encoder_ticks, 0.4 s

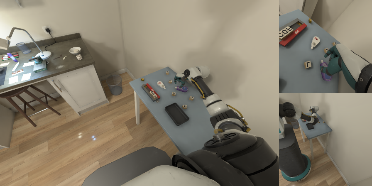R joints 15 48 79 54 -60 -14, 489 -538 918, 1 -1 -100, 100 7 1, 22, tips 15 21 124, 15 73 125, 6 43 74, -10 40 66, -21 39 60. Torso joints 421. Base. Head -23 50. Camera 65 -37 1519, 59 -25 -77, -39 -92 0
2213,2597,2949,2667,1362,1888,22,15,21,124,15,73,125,6,43,74,-10,40,66,-21,39,60,421,0,0,2048,1787,2614

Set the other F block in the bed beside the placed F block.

2141,2739,2884,3000,1361,1565,22,15,21,124,15,73,125,6,43,74,-10,40,65,-21,39,60,421,0,0,2048,1787,2614
